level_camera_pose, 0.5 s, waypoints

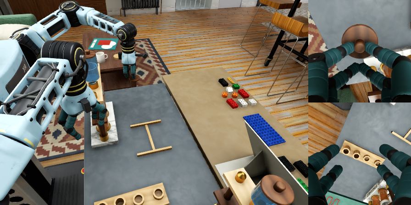R -191 419 366, -1 100 0, 71 1 71, 58, tips 19 -37 131, 19 37 131, -19 37 131, -19 -37 131. L -111 537 813, 1 100 1, 0 1 -100, 11, tips 19 14 130, 19 -14 130, -19 -6 129, -19 5 128. Base. Camera 731, 1 67 75, 100 -2 0
R452605342499600500571501571058t500500500i500500500m500500500r500500500 L472634453501600501500501400011t500500500i500500500m500500500r500500500 B500500500

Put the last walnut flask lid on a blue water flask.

Rt500499500m500501500 L466602444500600501500501400000t500489495i500520491m500516491r500486492
